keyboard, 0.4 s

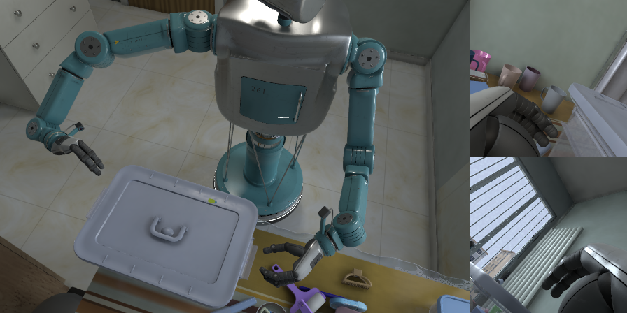R -353 791 489, 69 48 -54, 38 -88 -30, 52, tips 15 13 124, 21 80 125, 4 80 125. L 102 849 261, -92 35 18, 20 0 98, 34, tips 15 -22 124, 21 -72 125, 4 -72 125. Camera 1752, 2 83 56, 100 -3 0

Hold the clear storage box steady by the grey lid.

R> f3 s1 q1 j1 L> a3 f3 s2
